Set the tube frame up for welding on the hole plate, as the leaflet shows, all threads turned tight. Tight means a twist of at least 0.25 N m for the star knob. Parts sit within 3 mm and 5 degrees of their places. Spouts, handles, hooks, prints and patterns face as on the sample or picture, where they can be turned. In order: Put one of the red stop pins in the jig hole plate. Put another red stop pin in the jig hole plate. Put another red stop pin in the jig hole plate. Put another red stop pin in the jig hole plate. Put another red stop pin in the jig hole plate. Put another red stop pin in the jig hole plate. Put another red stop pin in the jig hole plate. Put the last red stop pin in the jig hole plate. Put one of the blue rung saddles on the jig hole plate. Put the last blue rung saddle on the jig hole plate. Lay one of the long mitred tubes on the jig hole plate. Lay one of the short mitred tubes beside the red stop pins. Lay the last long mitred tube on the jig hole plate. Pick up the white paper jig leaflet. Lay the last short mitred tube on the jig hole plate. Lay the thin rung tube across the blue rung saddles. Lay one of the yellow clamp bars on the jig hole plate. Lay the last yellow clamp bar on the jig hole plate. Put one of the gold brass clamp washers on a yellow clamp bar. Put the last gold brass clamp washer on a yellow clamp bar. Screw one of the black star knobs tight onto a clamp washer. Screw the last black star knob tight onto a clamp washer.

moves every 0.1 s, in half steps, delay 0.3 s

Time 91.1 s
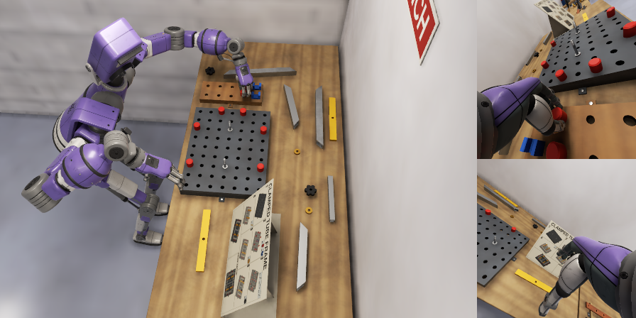C556 R431793428500600500600500493096t515488623i521606624m504606625r487607622e344778407 L491866598500600500457500590021t515473624i524437626m506437625r490459559e412820638

L467442426500486500500t502481494i498511496m500509496
L460450413500484500500r499499499
L457458403500480502500
L458460397498478500500m500509497r500499499
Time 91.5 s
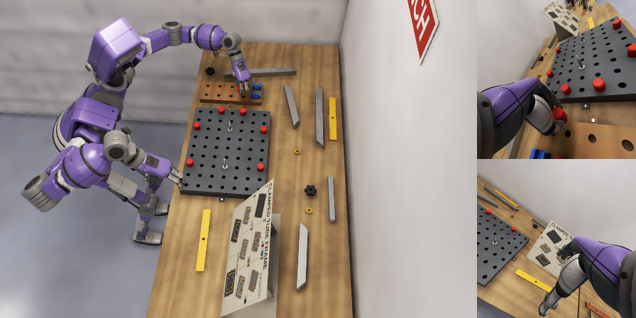C556 R431793428500600500600500493096t515488623i521606624m504606625r487607622e343777407 L486854587501600500449500586021t515473624i524437626m506437625r490458556e410816641

L458462393498478500500
L460466395498480500500
L462466392498480502500
L466470392498478502500
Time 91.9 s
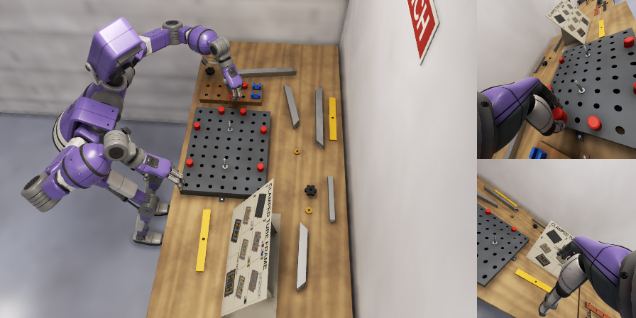C556 R431793428500600500600500493096t515488623i521606624m504606625r487607622e343777407 L477846566501600500437500577021t515473624i524437625m506437625r490457555e413816639

L468478394500478500500
L470494392500478500500e565518423
L470510392498480500500e560520411
L472518388498480500500e555526402
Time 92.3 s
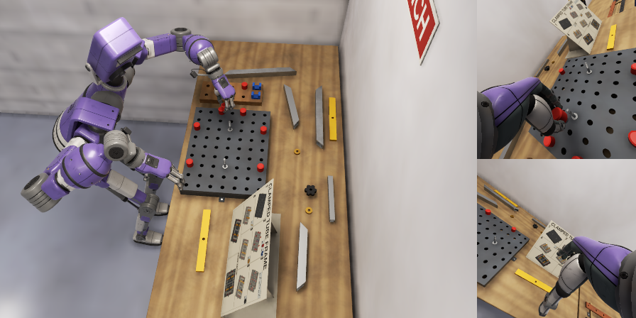C556 R431793428500600500600500493096t515488623i521606624m504606625r487607622e343777407 L470841544500600500426500567021t515473624i524437625m506437625r490457555e425819627

L474520386500482500500e550526390
L478518387500490500500e542520391
L478520385e532516389
L482520385e524512390
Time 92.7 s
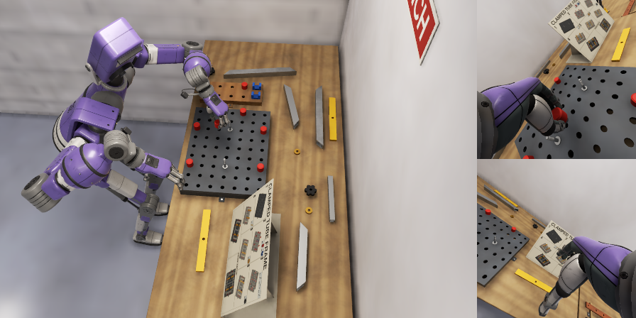C556 R431793428500600500600500493096t515488623i521606624m504606625r487607622e344777407 L465844521500600500418500557021t515473624i524437625m506437625r490457555e437824608

L484518385e516508391
L486520387e508506393
L488524387e501504396
L492532394e493504404
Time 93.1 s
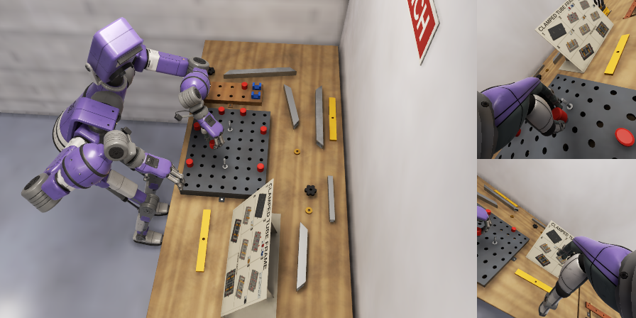C556 R431793428500600500600500493096t515488623i521606624m504606625r487607622e344777407 L461849497500600500417500557021t515473624i524437625m506437625r490457555e442827585

L493538404e490502417
L497540426e496490442
L498542446e503478462
L502532474e507480485
